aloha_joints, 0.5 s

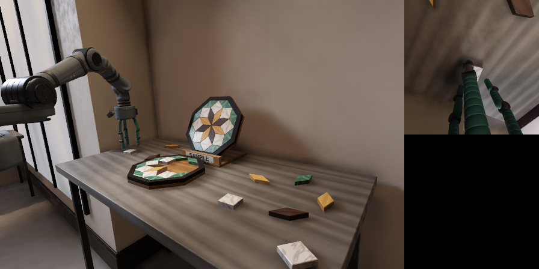R joints -3 -26 58 67 -17 64 26, 630 241 48, 0 0 -100, -24 -97 0, 71. Torso joints 768. Base. Camera 76 -834 317, 70 68 -21, 69 -72 -6
[-0.059, -0.453, 1.009, 1.174, -0.304, 1.120, 0.455, 0.56, 0.768, 0.000, 0.000, 0.000]

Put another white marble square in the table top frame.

[-0.056, -0.454, 1.032, 1.173, -0.293, 1.091, 0.462, 0.56, 0.768, 0.000, 0.000, 0.000]
